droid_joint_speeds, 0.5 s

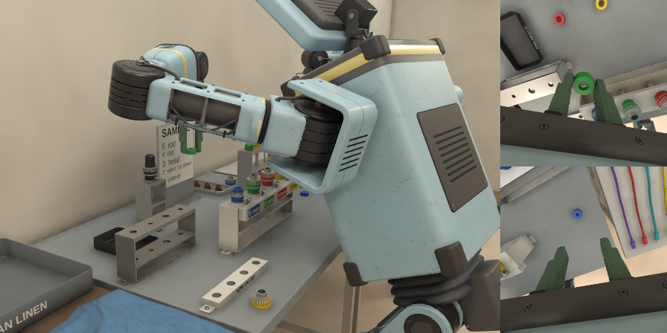R joints 135 64 -90 118 -75 100 -125, 423 -310 244, 0 0 -100, 0 -100 0, 44. L joints 133 43 -92 110 104 -95 46, 463 187 232, 1 1 -100, -36 -93 -1, 28. Torso joints 405. Base. Camera -419 1001 501, 62 -74 -26, -76 -65 2

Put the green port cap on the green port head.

[-0.01, 0.00, 0.00, 0.00, -0.01, -0.01, 0.00, 0.60, 0.18, -0.24, 0.09, 0.46, 0.26, 0.11, 1.06, 0.80, 0.003, 0.000, 0.000, 0.000]
